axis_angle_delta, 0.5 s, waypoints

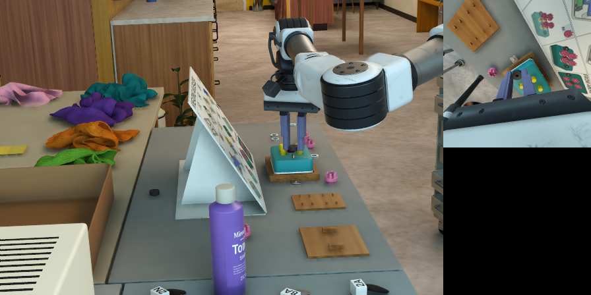R 537 -229 81, 0 0 -100, 81 -59 0, 19. Base. Camera 1008 1079 497, -23 -93 -29, -97 25 -4

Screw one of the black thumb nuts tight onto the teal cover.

position: -0.5 -1.8 -0.8; rotation: 0.01 0.00 1.00 5.0; gripper: 1.0
base: 0.0 0.0 0.0
